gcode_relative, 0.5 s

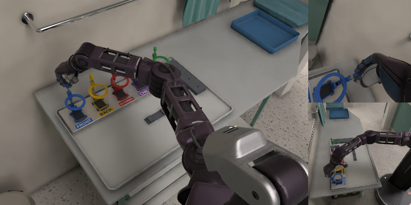R 542 -542 920, 2 -6 -100, 97 -25 3, 5, tips 13 30 104, 20 48 105, 5 47 105, -8 35 47, -18 35 43. Base. Camera 185 149 1684, 3 -65 -76, -99 -12 7

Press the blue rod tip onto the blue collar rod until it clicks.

G91 G1 X-0.1 Y-0.3 Z-4.4 A-0.4 B-0.3 C0.0 S0.0
